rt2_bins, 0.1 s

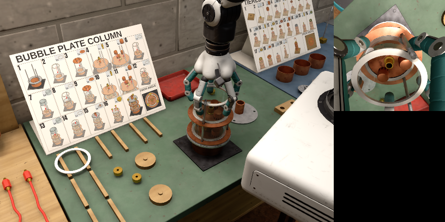R 408 -95 172, 0 0 -100, 96 -28 0, 98, tips 0 -58 147, 53 -18 147, 33 45 147, -33 46 147, -54 -17 147. Base. Camera 38 544 679, 51 -62 -60, -77 -64 0

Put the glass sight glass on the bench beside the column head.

0 128 128 128 128 128 128 127 128 132 127 119 130 127 123 120 127 133 121 127 136 131 127 128 128 128
